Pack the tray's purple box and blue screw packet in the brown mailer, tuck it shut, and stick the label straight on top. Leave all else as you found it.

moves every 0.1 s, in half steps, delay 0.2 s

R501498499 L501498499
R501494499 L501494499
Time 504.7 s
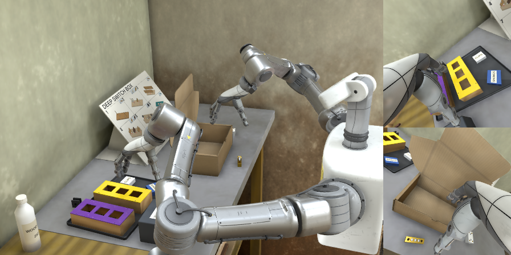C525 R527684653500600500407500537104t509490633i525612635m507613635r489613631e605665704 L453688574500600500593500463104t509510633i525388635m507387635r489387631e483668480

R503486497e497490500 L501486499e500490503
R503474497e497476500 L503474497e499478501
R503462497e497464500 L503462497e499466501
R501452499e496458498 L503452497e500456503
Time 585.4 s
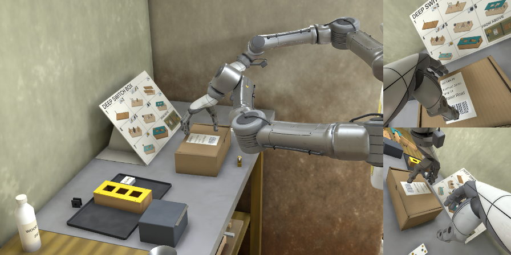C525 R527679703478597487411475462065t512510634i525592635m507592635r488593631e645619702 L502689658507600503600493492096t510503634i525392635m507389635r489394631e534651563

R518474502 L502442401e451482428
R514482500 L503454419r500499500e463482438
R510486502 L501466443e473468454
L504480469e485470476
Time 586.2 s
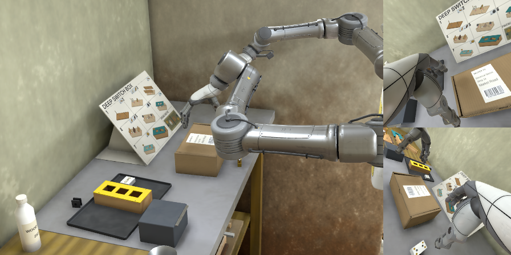C525 R532672704478597487411475462089t510498634i525603635m507604635r488604631e649616702 L503674634507600503599494492104t509510633i525387634m507387635r489387631e521643543

hold
hold
hold
hold
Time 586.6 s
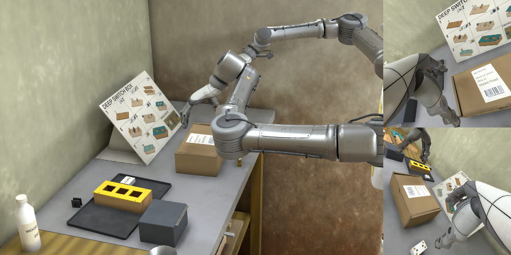C525 R532672704478597487411475462089t510498634i525603635m507604635r488604631e649616702 L503674634507600503599493492104t509510633i525387634m507387635r489387631e521643543

hold
hold
hold
hold
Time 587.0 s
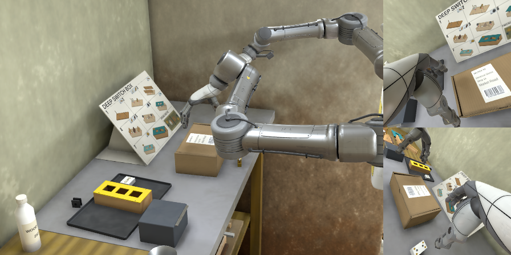C525 R532672704478597487411475462089t510498634i525603635m507604635r488604631e649616702 L503674634507600503599493492104t509510633i525387634m507387635r489387631e521643543

hold
hold
hold
hold
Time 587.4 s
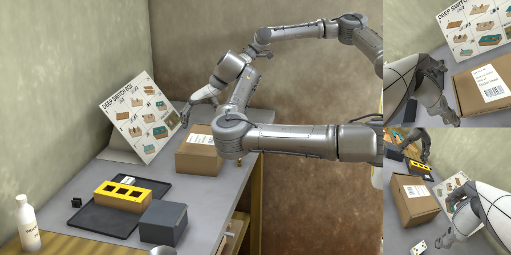C525 R532672704478597487411475462089t510498634i525603635m507604635r488604631e649616702 L503674634507600503599493492104t509510633i525387634m507387635r489387631e521643543

done
